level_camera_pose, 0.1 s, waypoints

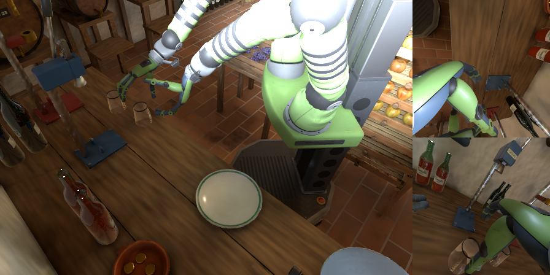R -271 673 836, -28 94 -20, -78 -35 -53, 113, tips 15 -23 143, 23 105 144, 6 105 144. L -189 590 732, -98 18 2, -18 -98 12, 113, tips 15 23 143, 23 -105 144, 6 -105 144. Camera 810, -1 74 68, 100 1 0
R432668459472594480422465447113t500500500i500500500m500500500 L453648433402518502482402512113t500500500i500500500m500500500

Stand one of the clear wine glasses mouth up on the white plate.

R432670460472594480422465447104t500505500i500495500m500495500 Lt500499500
